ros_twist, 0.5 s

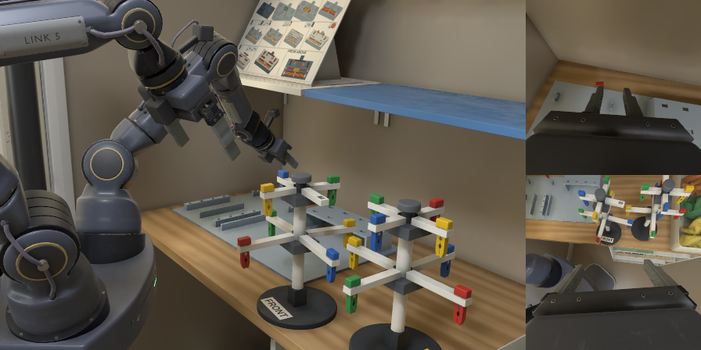R 308 -134 405, 38 41 -83, 73 -68 0, 110. L 469 664 169, 57 53 -63, 68 -73 0, 36. Base. Camera 405 -973 597, -1 96 -28, 100 1 2

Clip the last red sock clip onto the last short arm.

right_twist: {linear: {x: 0.000, y: 0.001, z: 0.000}, angular: {x: 0.00, y: 0.00, z: 0.00}}
right_gripper: {position: 0.110}
left_twist: {linear: {x: 0.032, y: 0.127, z: -0.081}, angular: {x: 0.02, y: -0.01, z: 0.15}}
left_gripper: {position: 0.036}
cmd_vel: {linear: {x: 0.000, y: 0.000}, angular: {z: 0.000}}
